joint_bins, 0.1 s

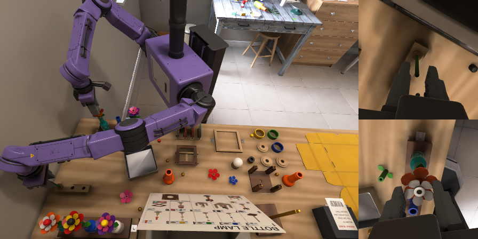R joints 139 13 55 99 -19 -83 97, 445 -18 205, 0 0 -100, -21 -98 0, 39. L joints 103 12 56 39 -31 -91 36, 697 183 117, 10 -2 -99, -20 -98 0, 24. Torso joints 649. Base. Camera 382 580 833, -32 -49 -81, -87 48 5

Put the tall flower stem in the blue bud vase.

127 128 127 129 127 130 128 101 127 128 127 128 127 130 127 64 128 128 128 128
